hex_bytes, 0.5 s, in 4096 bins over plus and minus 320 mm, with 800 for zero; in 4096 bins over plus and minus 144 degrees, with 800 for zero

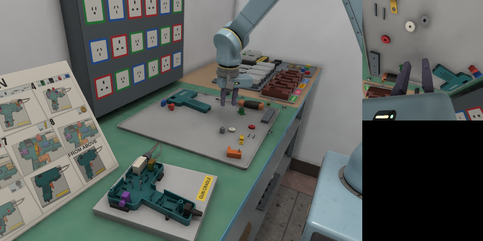R 145 330 768, 0 100 0, -99 0 -13, 25. Base. Camera 414, 1 46 89, 100 -1 0

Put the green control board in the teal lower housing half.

68163B8BA8018017B7A7F800800800
